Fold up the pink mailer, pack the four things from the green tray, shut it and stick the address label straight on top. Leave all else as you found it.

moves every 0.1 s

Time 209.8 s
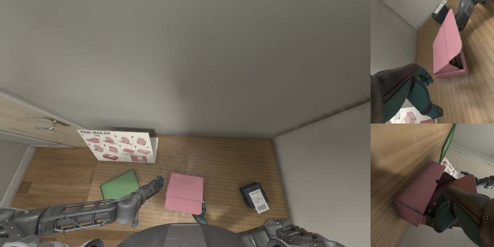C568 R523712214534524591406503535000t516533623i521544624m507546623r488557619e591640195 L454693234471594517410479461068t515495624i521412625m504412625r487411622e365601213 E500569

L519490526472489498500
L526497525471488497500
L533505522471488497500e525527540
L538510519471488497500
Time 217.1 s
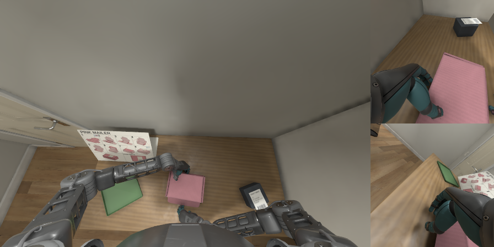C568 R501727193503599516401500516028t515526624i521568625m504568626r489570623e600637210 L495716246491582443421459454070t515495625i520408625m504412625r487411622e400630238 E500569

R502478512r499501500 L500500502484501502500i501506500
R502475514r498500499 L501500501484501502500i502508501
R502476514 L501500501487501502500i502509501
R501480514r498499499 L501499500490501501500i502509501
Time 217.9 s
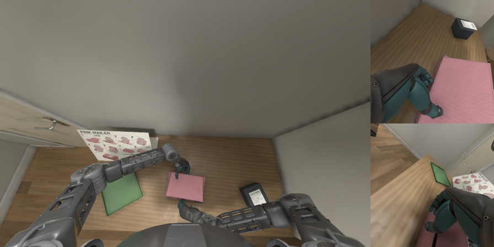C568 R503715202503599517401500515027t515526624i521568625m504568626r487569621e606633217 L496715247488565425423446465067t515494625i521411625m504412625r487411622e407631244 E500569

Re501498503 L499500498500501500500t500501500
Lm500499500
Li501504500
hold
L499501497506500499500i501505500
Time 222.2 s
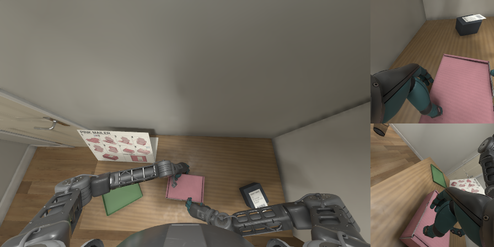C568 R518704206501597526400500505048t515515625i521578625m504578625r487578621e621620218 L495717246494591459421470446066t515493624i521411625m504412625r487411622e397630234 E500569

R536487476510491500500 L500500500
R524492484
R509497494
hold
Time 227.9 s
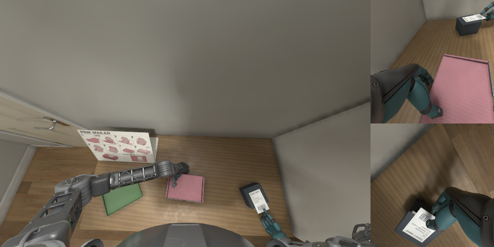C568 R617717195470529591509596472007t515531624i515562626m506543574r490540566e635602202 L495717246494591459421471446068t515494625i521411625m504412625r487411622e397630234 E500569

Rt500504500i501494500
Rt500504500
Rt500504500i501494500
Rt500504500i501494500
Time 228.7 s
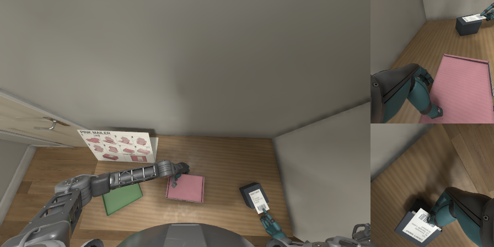C568 R617717195470529591509596472000t515540625i517552626m506543574r490540566e635602202 L495717246494591459421471446068t515494625i521411625m504412625r487411622e397630234 E500569

Rt501510496i502488495m500500497r500500497
Rt501511496m500500497
Rm500500497r500500497
Rm500500497r500500497
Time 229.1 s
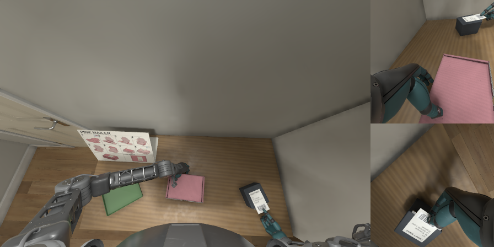C568 R617717195470529591509596472000t515540624i517551625m506543570r490540562e635602202 L495717246494591459421471446068t515494625i521411625m504412625r487411622e397630234 E500569

Rm500500497
Rm500500497r500500497
hold
Rm500500497r500501497
hold
R501500499m500500497r500501498
hold
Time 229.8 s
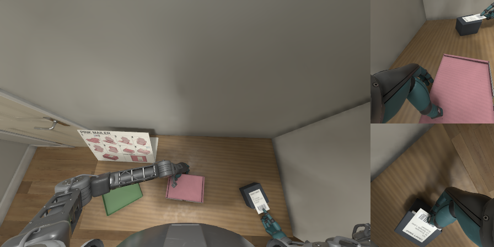C568 R617717195470529591509596472000t515540624i517551625m506544565r490541557e635602202 L495717246494591459421471446068t515494625i521411625m504412625r487411622e397630234 E500569

hold
R501494498m500501499r500501499 L499487498503508499500
R501487497 L496475497507516498500
R503477494 L490472494509521497500
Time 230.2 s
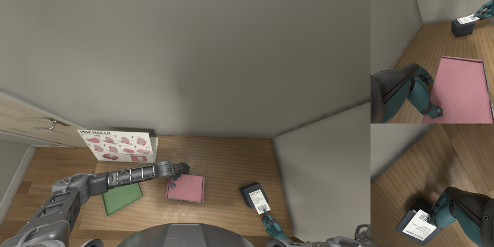C568 R617715195470529591509596472000t515540624i517550625m506544563r490542556e636600202 L494712246491593464415474453068t515494625i521411625m504412625r487411622e395628235 E500569

R499470493 L483479490508522498500
R480467496499503500500 L475487488508522498500
R457470502499505500500 L470492487508522498500
R441478508499507500500 L465495485508522498500
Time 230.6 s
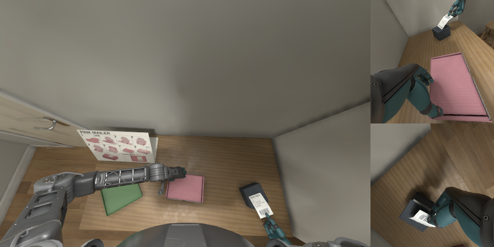C568 R610703194473531591508595471000t515540624i517550625m506544563r490542556e639591202 L485706242486597480404481478068t515494625i521411625m504412625r487411622e386620236 E500569

R438484511499507500500 L468495486507521498500
R437491512499507500500 L479497490504513498500
R435496513499506500500 L492499496501505499500
R435498513498506500500e485535502
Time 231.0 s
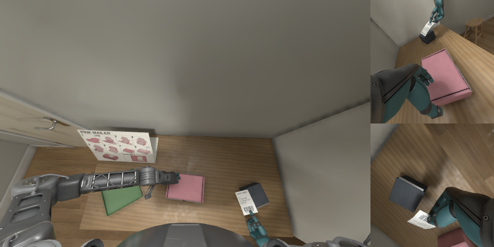C568 R586698198482532593506595468000t515540624i517550625m506544563r490542556e637596202 L476705238485598489401485496068t515494625i521411625m504412625r487411622e379614235 E500569

R435498514498507500500
R435498515498507500500
R434498513499507500500
R435498514499507500500
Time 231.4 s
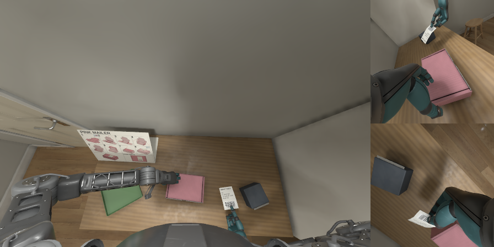C568 R560697204491535593503594465000t515540624i517550625m506544563r490542556e629612202 L476705238485598489401484496068t515494625i521411625m504412625r487411622e379614235 E500569

R434498513498507500500
R435498514498507500500e456543498
R435499514498507500500e451541498
R435499515498507500500e447538497
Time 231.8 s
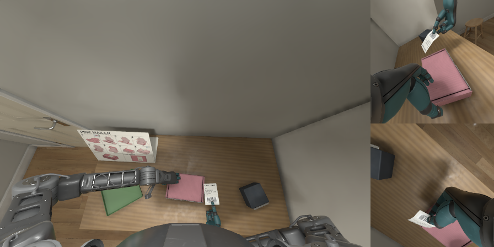C568 R534697210500537593500593463000t515540624i517550625m506544563r490542556e611630200 L476705239485598489401484496068t515494625i521411625m504412625r487411622e379614235 E500569

R435499513498507500500t502511496i501491497r500501500e444534494
R437500513498507500500e442529495
R441504513498506500500
R451515512499505500500
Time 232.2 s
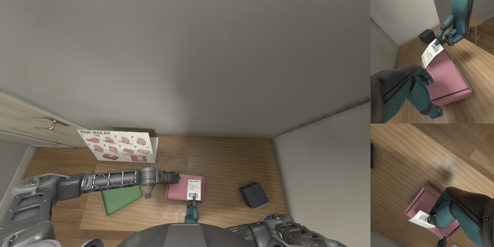C568 R510697215509540591496592461000t515540624i517550625m506544563r490543556e588642198 L476705238485598489401484496068t515494625i521411625m504412625r487411622e379614235 E500569

R463522510499504500500
R480518506 L500500500
hold
hold
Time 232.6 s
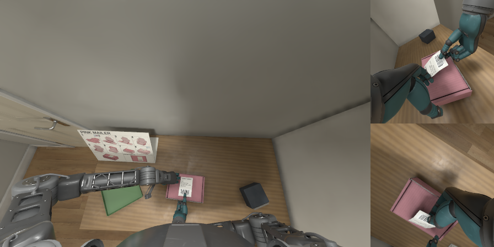C568 R500704218513540591495592460000t515540624i517550625m506544563r490543556e577645198 L476705239485598489401484496068t515494625i521411625m504412625r487411622e379614235 E500569

R501500500
hold
hold
R499507497
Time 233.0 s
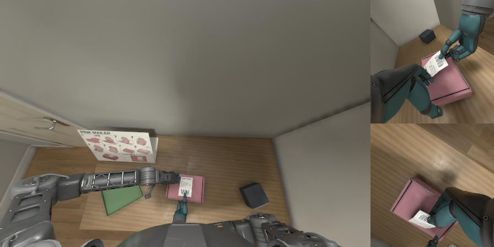C568 R500704218513540591495591460000t515540624i517550625m506544563r490543556e577644198 L476705239485598489401484496068t515494625i521411625m504412625r487411622e379614235 E500569

R498514495 L503501499
R498517494 L517504493
R500516495 L533507488
R501514497 L540512486
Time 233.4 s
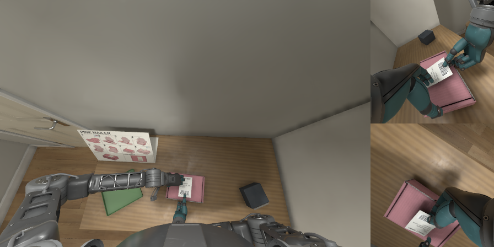C568 R499709216513540591495592460000t515540624i517550625m506544563r490543556e575645197 L482706236485598489401484496068t515494625i521411625m504412625r487411622e384618236 E500569

R500511498 L533517488501500500500e528524503
R499507502 L518518492e520516502
R500504504 L507516497e510508500
L501510500e504503498
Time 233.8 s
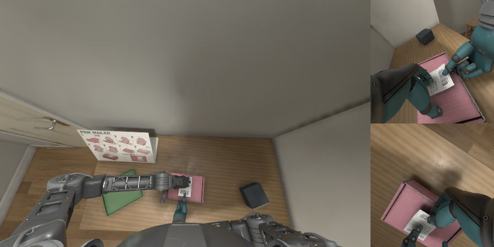C568 R499713217513540591495592460000t515540624i517551625m506544563r490543556e574645198 L491713233485598489401484496067t515494625i521412625m504412625r487411622e392626236 E500569

hold
hold
hold
Li499499500
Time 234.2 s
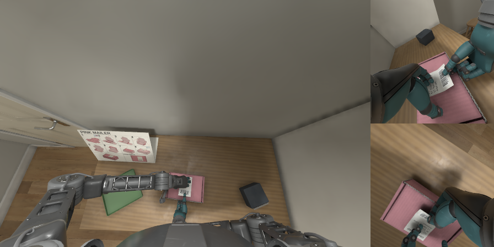C568 R499713217513540591495591460000t515540624i517551625m506544563r490543556e574645198 L492714233486598489401485496066t515494625i521412625m504413624r487411622e392626236 E500569

hold
Lm499498502
R500499501 Lm499497502
hold
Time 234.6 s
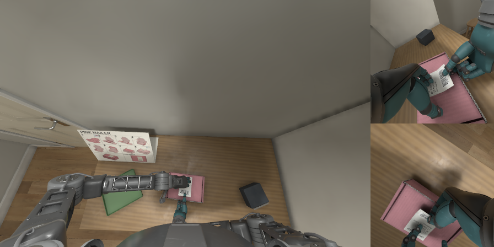C568 R499713217512541591495591460000t515540624i517551625m506544563r490543556e574645198 L492713233486598490401485496066t515494625i520412625m504414625r487411622e392626236 E500569

hold
L498503500m499496501
Lm499495501
L498504500
L497507500i501500500
L497508500m500494501
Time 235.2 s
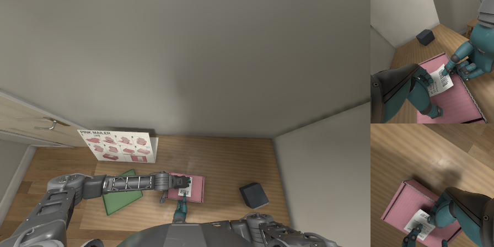C568 R499713217513540591495591460000t515540624i517551625m506544563r490543556e575645198 L492714233486599490401486496066t515494625i520412625m504414625r487411622e392626236 E500569

L497508500
L496509499
Lm499492502
Li500498500m499491502
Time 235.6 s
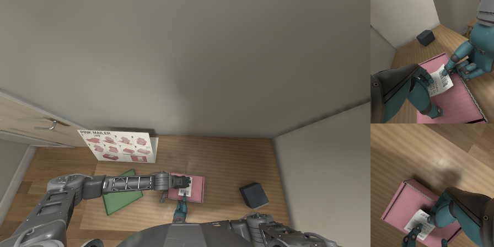C568 R499713217513540591495591460000t515540624i517551625m506544563r490543556e575645198 L492714233488599490401487496065t515494625i521413625m504415624r487411622e392626235 E500569

hold
Lm499490502
Lm499489502
hold
Rt501508497i501492497 L496509499m499488503r501500500
Rt500503499i500497499 Li501498500
R500499500t500499500i500501500 Lm499487503
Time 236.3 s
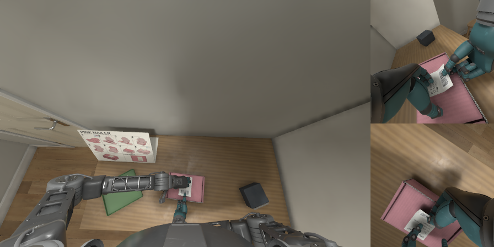C568 R499713217513540591495591460000t515539624i517551625m506544563r490543556e575645198 L492714233488599490401488496066t515494625i521412625m504414624r488411622e392626235 E500569

Rt500497500i500504500 Li501497500
Rt500495500i499506500 Lm499486503r499500500
Rt500492500i499511500m500498503r500498504 Lm499485503
Rt500496500i499511499m500499507r500499505 Li500499499m499485502
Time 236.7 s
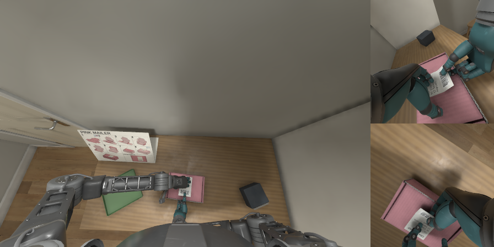C568 R499713217513540591495591460001t515534624i516556625m506544564r490543557e575645198 L492714233488599490401488496067t515494625i522411625m504415625r487411622e392626235 E500569

Ri499509499m500499507r500499505 Li499499499m499484502
Ri499506500m500500503r500499505 Li499501500m499483502
R499499498i498506501m500500502r500499505
R499498498m500500502r500499504 Li500502501m498483502
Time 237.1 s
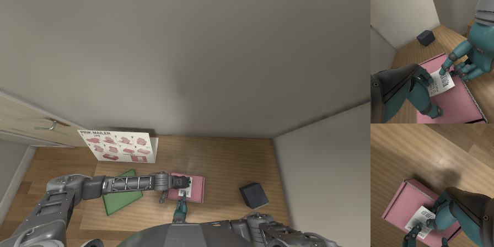C568 R499713217513540591495592460005t515533624i516561624m506543570r490541564e575645198 L492714233488599491401488496067t515494625i521411625m504414625r487411622e392626235 E500569

R499498498 Lm498482502
R499497498m500500502
R499497497i499502501m500500502 Lm499481502
Ri499500501
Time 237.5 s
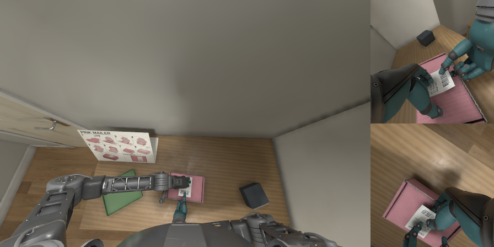C568 R499711217513540591495592460007t515533624i515566625m507543573r490540566e575645198 L492714233488599490401488496067t515494625i521411626m504414625r487411622e392626235 E500569

R499499497i499498501m500501502
Ri500497500 Lm499481502
Ri500497500
Ri500497499
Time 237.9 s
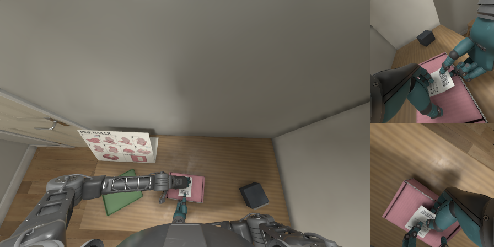C568 R499711217513540591495592460007t515533624i515564626m507544574r490540566e575645197 L492714233488599490401488496067t515494625i521412626m504413625r487411622e392626235 E500569

Ri500497499 Lm499480502
R501500498
R502500496i500499500
R502500494
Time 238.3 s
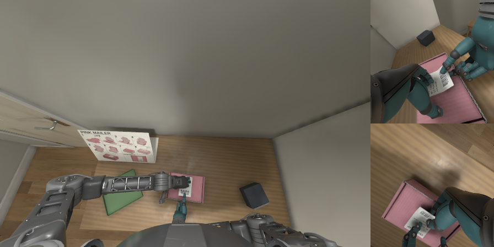C568 R499711216512540591495591460005t515532624i515561625m507544574r490540566e575645197 L492714233488599491401488496067t515494625i521412626m504413625r487411622e392626235 E500569

R501500494
R501500494 Lm499480501
R500500493
R500500493
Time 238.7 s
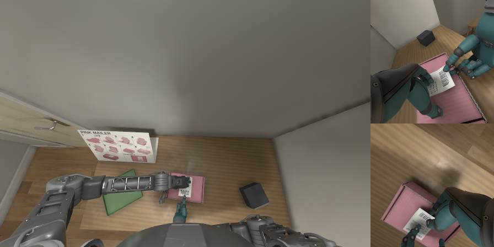C568 R499711213512540591495591460005t515533624i515561626m507544574r490540566e574645196 L492714233488599491401488496067t515494625i521412626m504413625r487411622e391626235 E500569

R500500494
R500500494
R501500495
hold
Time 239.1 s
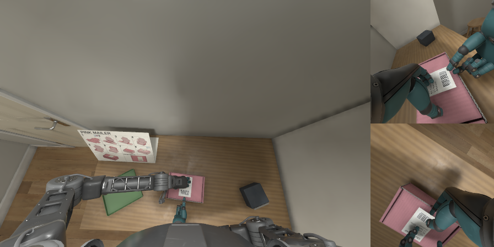C568 R498711211512540591495591460005t515533624i515561626m507544574r490540566e574645195 L492714233488599491401488496067t515494625i521412626m504412625r487411622e391626235 E500569

hold
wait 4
R502501500
Lm499480501
hold
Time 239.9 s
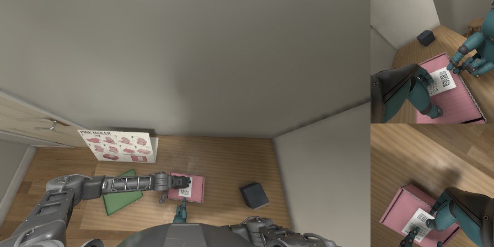C568 R499711211512540591495591460005t515533624i515561626m507544574r490540566e574645195 L492714233488599491401488496067t515494625i521412626m504412625r487411622e391626235 E500569

hold
R500497482 L498502499
R501494466499500500500 L497496497
R511489466496500501500 L497496483
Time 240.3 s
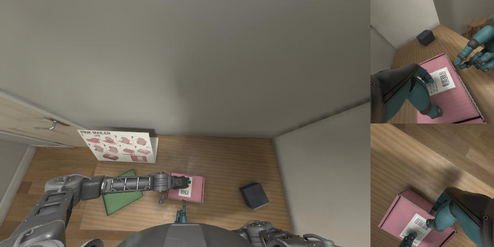C568 R498710205512541590495591459005t515533624i515561626m507544574r490540566e573644192 L491713232487599490401486496073t515494625i521412626m503400626r487411622e391625235 E500569

R524484483494500501500 L496500471m499493500
R532481492492500501500 L498508476m500510500
R532480492491500501500 L499514489m501515500
R532481493491500501500e537489505 L498515498m502517500
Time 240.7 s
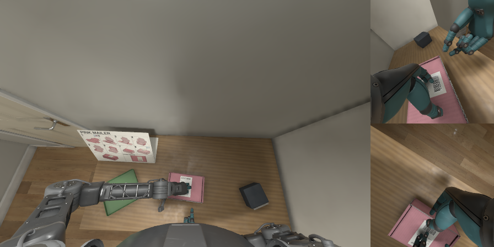C568 R511703199511552585493586449005t515533624i515561626m507544574r490540566e586641190 L492714225488599490401488496074t515494625i521412626m502399624r487411622e390627230 E500569

R533481493492500501500 L494513498m502516501
R532481492492500501500 Lm502516502
R532481492492501501500 L491510497m502517502
R531481492492500501500 L491502497m502518502
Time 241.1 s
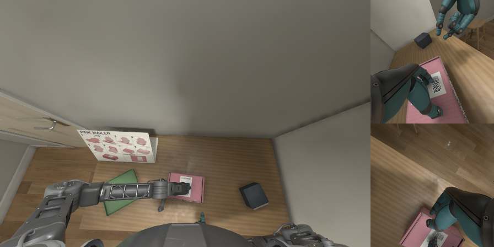C568 R524695195511562578491579439005t515533624i515561626m507544574r490540566e601635192 L491714224489599491401489496068t515494625i521412626m504411624r487411622e390627230 E500569

R531481493492500501500 L492494497499500505500m501513502
R531481493492500501500 L494494488503501504500m500508501
R531482494492500500500 L498498481508501502500m499498500
R521488495495500500500 L499508482507501502500m499492500
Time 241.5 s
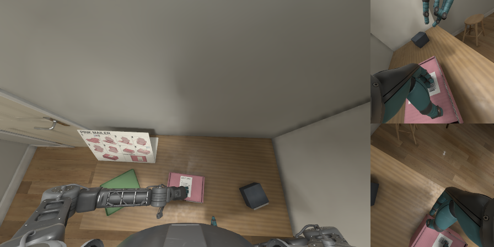C568 R535689192509569571491572431005t515533624i515561626m507544574r490540566e615626194 L489713220485599495401485496063t515494625i521412626m505421626r487411622e389627226 E500569

L499514493m499491500
L499512501
L497510501500500501500i500498500m500494500
Li500497500m500493501
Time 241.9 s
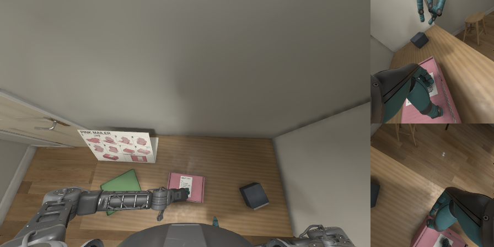C568 R537688192509570570491571430005t515533624i515561626m507544574r490540566e617624194 L490715218487599498401487496063t515494625i521415625m504417624r487411622e389628224 E500569

Li500496500m500492501
Li500495500m500491501
Lm500490501
Li500494500m500490501
Lm500489501
